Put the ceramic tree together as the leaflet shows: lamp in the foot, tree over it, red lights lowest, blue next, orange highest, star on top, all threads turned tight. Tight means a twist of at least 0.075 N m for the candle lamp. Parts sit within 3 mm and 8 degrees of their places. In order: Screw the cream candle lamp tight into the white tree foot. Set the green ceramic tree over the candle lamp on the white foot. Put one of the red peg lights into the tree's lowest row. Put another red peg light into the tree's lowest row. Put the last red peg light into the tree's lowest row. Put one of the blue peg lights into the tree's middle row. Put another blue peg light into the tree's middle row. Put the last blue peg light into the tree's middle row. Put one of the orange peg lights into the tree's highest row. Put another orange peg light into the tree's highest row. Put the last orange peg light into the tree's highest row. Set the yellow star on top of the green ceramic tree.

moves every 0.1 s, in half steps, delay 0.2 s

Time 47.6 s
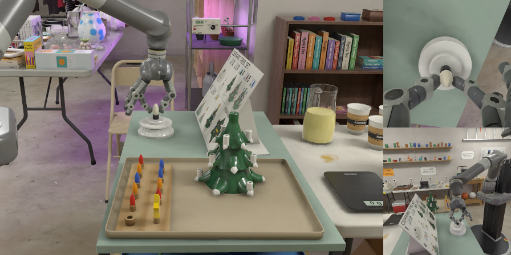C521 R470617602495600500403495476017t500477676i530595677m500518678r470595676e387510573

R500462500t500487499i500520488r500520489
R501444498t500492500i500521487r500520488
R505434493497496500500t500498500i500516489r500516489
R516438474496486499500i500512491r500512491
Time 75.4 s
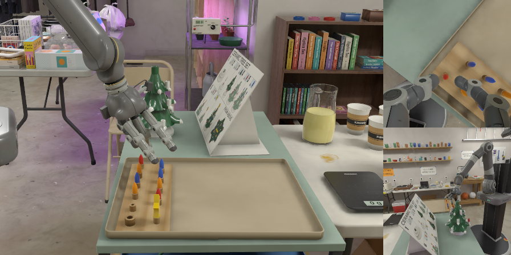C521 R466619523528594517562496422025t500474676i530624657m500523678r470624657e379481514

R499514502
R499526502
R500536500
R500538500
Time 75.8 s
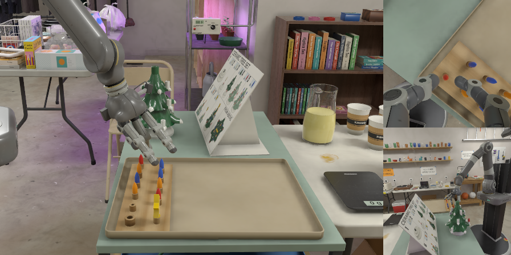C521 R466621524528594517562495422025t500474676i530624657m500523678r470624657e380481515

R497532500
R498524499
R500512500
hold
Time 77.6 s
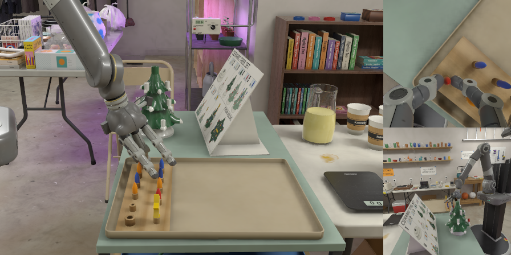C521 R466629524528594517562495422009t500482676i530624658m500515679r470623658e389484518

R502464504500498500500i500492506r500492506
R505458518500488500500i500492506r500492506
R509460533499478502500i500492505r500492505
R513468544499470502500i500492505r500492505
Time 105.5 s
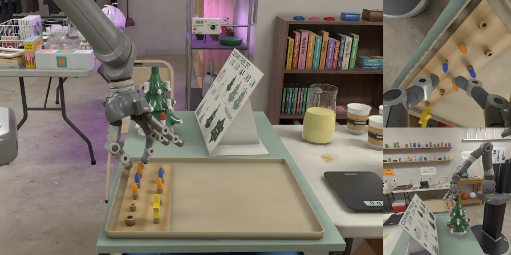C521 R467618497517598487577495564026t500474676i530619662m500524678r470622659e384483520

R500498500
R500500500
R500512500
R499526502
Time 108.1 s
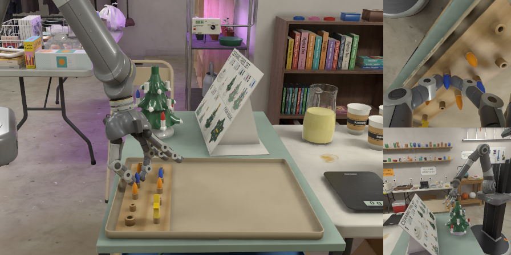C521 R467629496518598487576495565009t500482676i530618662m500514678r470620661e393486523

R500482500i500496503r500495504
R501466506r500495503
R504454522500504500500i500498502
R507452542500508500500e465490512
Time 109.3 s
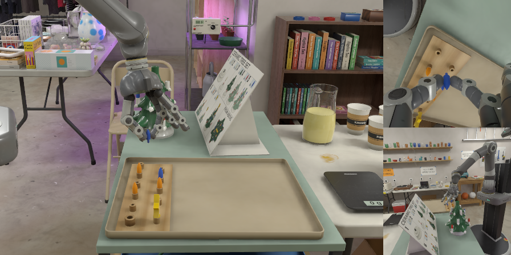C521 R472610524516597484587494549008t500482675i530603673m500514678r470602673e382485533

R536460591502526501500e518530561
R539460591500528500500
R542460590500528500500r500497501
R544460587500528500500
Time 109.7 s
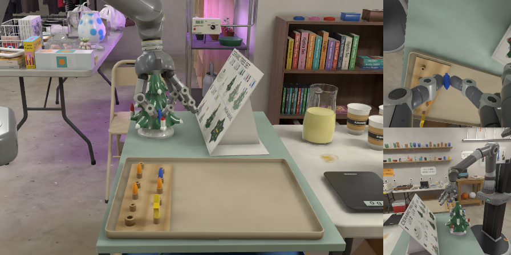C521 R480600548511597480596495529008t500482675i530603674m500514678r470597675e384490545

R541460588500528500500
R536462591500528500500
R527466594502526501500
R517470598502522501500
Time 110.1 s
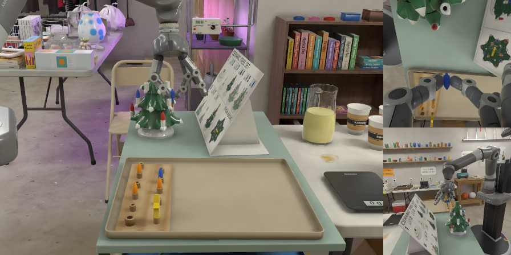C521 R487592565507597478599495510008t500482675i530603674m500514678r470595676e391500558

R500476600501518498500
R486482600501516498500
R469490596500510500500e502538536
R457500592502506501500e490532535
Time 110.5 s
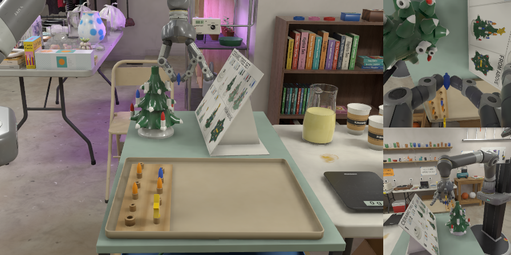C521 R491584590502597477599495489008t500482675i530603674m500514678r470594676e399511568

R446512587
R443524575
R451540549500500500500
R464550524500502500500
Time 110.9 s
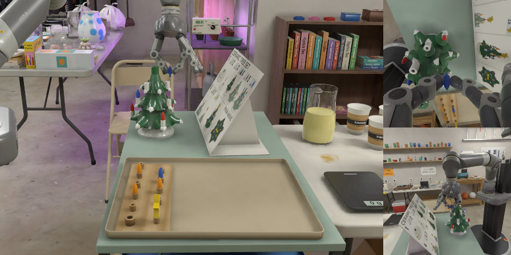C521 R482584611501597477598495483008t500482675i530603674m500514678r470594676e397518575

R479544502
R490534490
R496518492
hold
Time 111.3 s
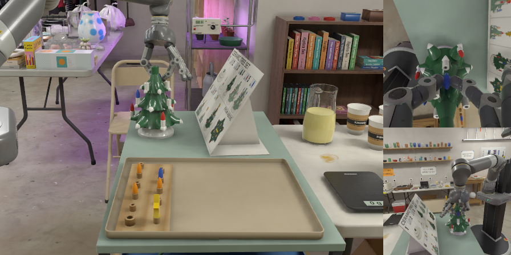C521 R473594618501597477598495482008t500482675i530603674m500514678r470594676e391519579

hold
R502506501
R502512501
R502512501
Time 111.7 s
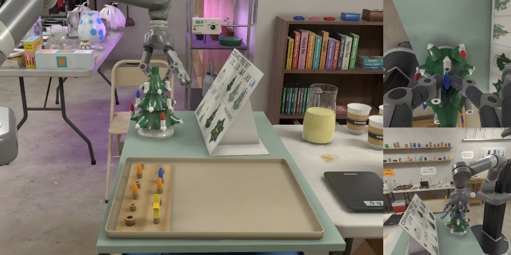C521 R473596617501597477598495482008t500482675i530603674m500514678r470594676e390518579

R500510500
R500512500
R500514500
R500512500
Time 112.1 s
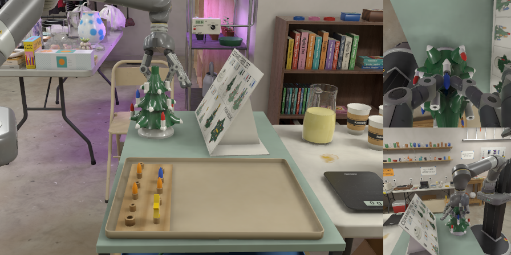C521 R473599617501597477598495482008t500482675i530603674m500514678r470594676e390519579

R498510499
R498506499
hold
hold
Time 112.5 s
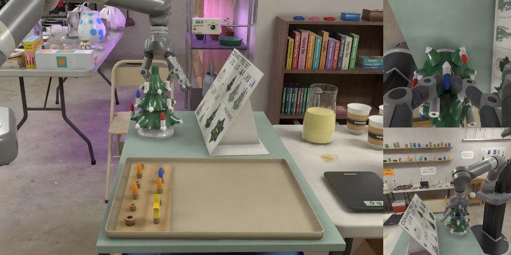C521 R473601617501597477598495482008t500483675i530603674m500514678r470594676e390520580

Rt500503499i500503498m500495498
Rt500499500i500501500m500499500
R500498500t500498500m500501500
Rt500497500m500502500
Rt500496500m500504500
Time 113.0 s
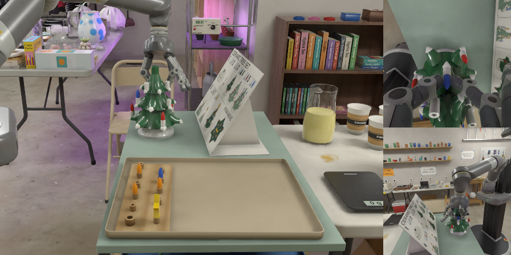C521 R473601617501597477598495482009t500482676i530602674m500515678r470594676e390520580

R500496500t500493500i500506496m500508500r500509496
R501482508t500495500i500513491r500517491
R505466518i500513491r500517491
R510450524i500512491m500502500r500516489
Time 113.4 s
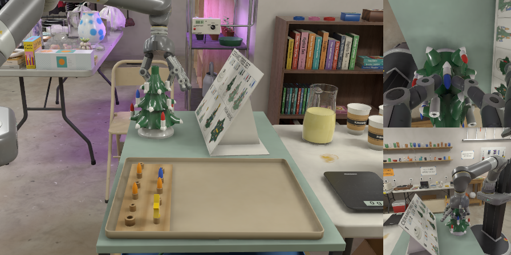C521 R473601617501597477598495482017t500478676i530604673m500519678r470596676e390520580

R518442523t500499500i500511491r500514489
R544446504504500501500r500512491
R568458479508502499500r500508493
R580482451508504499500r500504497
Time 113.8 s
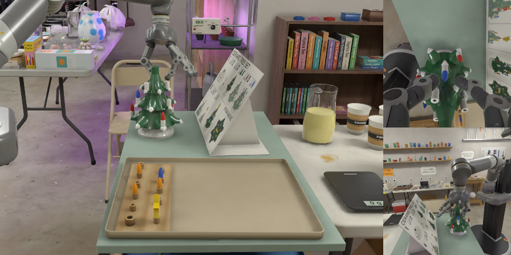C521 R475591622501597477598495482025t500475676i530619662m500523678r470616664e395522579

R575506435510504500500i500501499
R560522422511504498500i500501499r500501499e511474471
R541524407512504496500e486454471
R522524398513504495500
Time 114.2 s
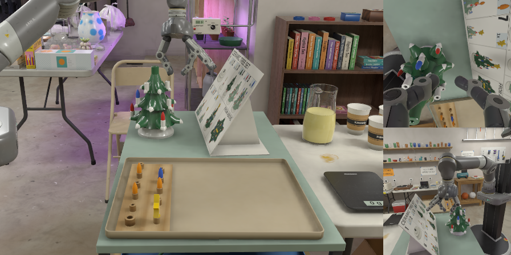C521 R491586613501599483598496480026t500474676i530624658m500523678r470625657e406523573

R511524398513504495500
R501526398513506495500
R494526398512506496500
R489526397511504495500
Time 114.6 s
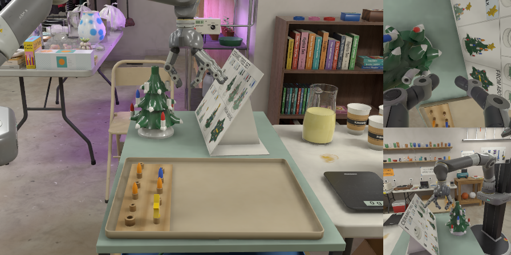C521 R498592592503600493597496477026t500474676i530624657m500524678r470624657e403512566

R486526398511504495500
R482524400512504496500e483462454
R481524399512504496500
R479526397511506495500
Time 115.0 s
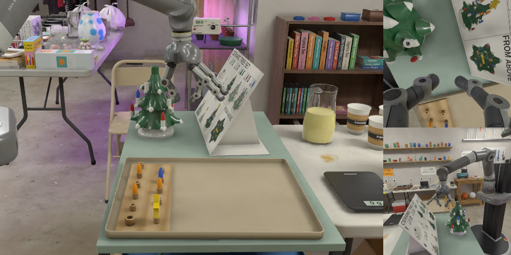C521 R496598572506600501596495473026t500474676i530624657m500524678r470624657e398501555

R478526399511506495500
R477526401511504498500
R477526401511504498500
R477526401511504495500
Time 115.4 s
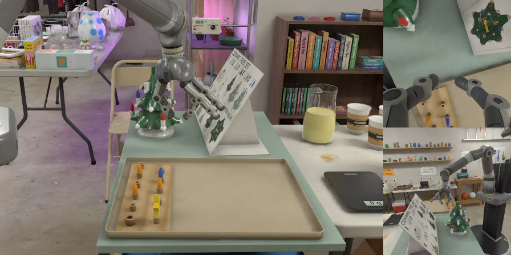C521 R492604547509599512595495469026t500474676i530624657m500524678r470624657e396493543

R475524400511504495500
R477524401511504495500
R479526405511504495500
R481526419510504497500e522504469
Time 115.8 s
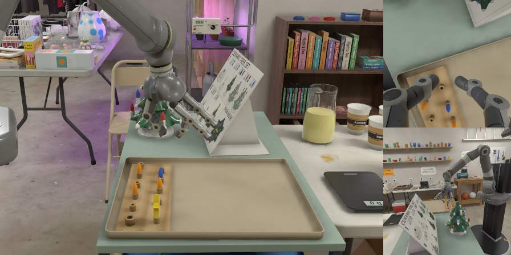C521 R487610525513597520594495466026t500474676i530624657m500524678r470624657e397489531

R484524432507504497500
R489524453506504499500
R493520468
R496512485
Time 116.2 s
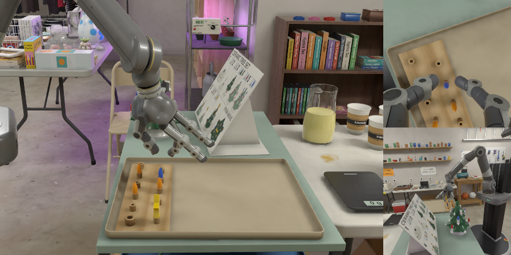C521 R483616507516595527593495463026t500474676i530624657m500524678r470624657e402490523

hold
hold
R500512500
R498526499
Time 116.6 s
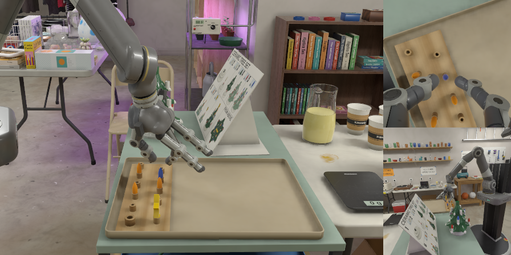C521 R482619503516594528592495462026t500474676i530624657m500524678r470624657e404491521

R498536499
R498538499
R500532500
R500524500
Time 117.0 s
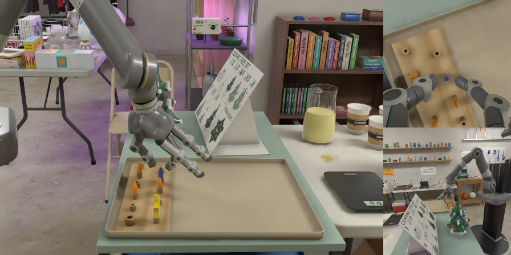C521 R482624503516595528592496462026t500474676i530624657m500524678r470624657e407492521

R500514500
hold
hold
hold
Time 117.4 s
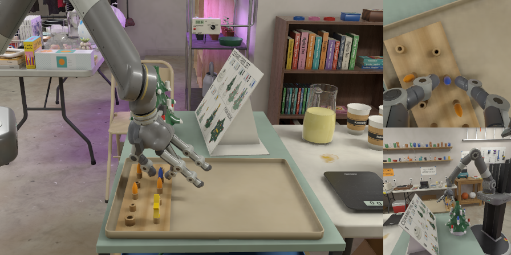C521 R482629503516595528592496462026t500474676i530624657m500524678r470624657e411495521

hold
Rt500505500m500495500
hold
Rm500495500
Rt500505500m500495500
Rt500505500m500495500
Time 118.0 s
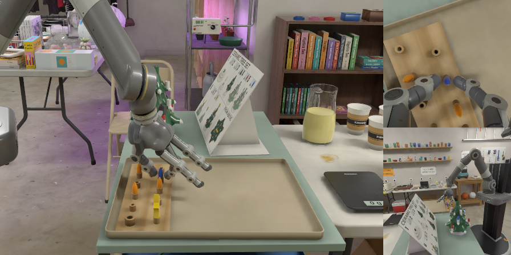C521 R482629503516595528592495462019t500478676i530624657m500520678r470624657e411495521

Rt500505500m500495500
Rt500505500m500494500
Rt500501500m500497499
Rt500503498i500496503m500492496r500497503
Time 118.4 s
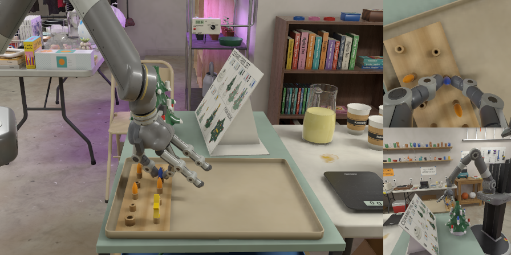C521 R482629503516595528592495462010t500482676i530624657m500516679r470624657e411495521

Rt500506497i500493506m500488494r500493506
R499490502t500507497i500493506r500493506
R500474500t500508497i500492506r500492506
R500460510500496500500i500492506m500489496r500492506
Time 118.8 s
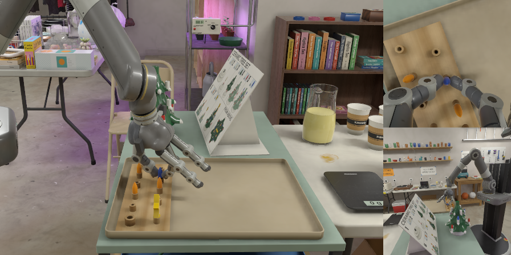C521 R482629503516595528592496462008t500482676i530620661m500514678r470621660e411495521

R500452527500488500500i500492506r500492506
R503454548500478500500i500492505r500492505
R506460565500470500500i500492505r500492505
R505468577502466501500i500492505r500492505
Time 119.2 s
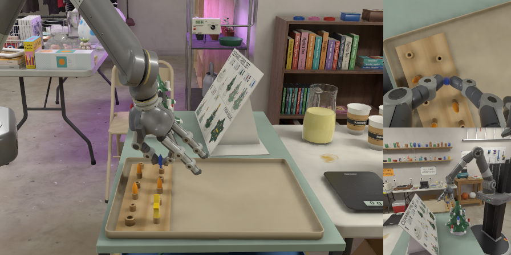C521 R482620507515594529595495468008t500483676i530611668m500514678r470612667e405491521

R506474582502464501500i500492505r500492505e492500519
R506476582500464500500i500493504r500492505e497502522
R505476584500464500500e498502520
R505476584502464501500
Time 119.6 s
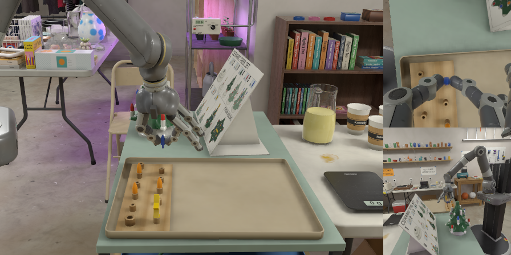C521 R482613522508594532599495490008t500483676i530603673m500514678r470603672e401490524

R506476582502464501500
R506476582503464500500
R505476584503464500500
R505476584500464500500
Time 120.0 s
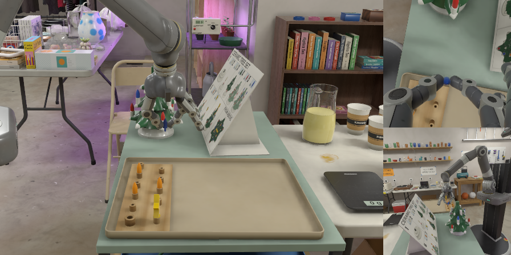C521 R483607543497594533597495522008t500483676i530599675m500514678r470598676e401490528

R505476584500464500500
R505476584502464501500
R506476582502464501500
R506476582501464498500
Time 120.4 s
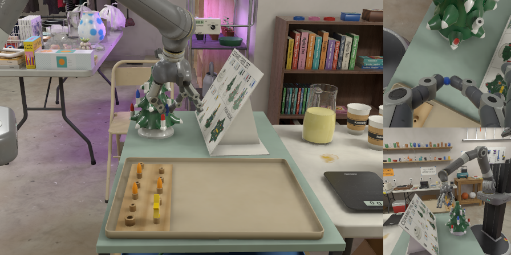C521 R484602561488594531588495548008t500483676i530599675m500514678r470598676e403493533

R503478583501466498500e517524531
R503482576502468501500e519526533
R502486567502472501500
R499494553500478500500
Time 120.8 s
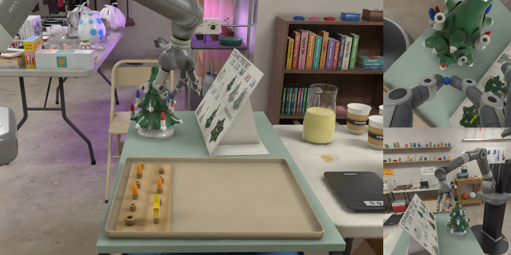C521 R484597580480594527571495570008t500483676i530599675m500514678r470598676e407497539

R495502538501486498500
R496504524503492500500
hold
hold
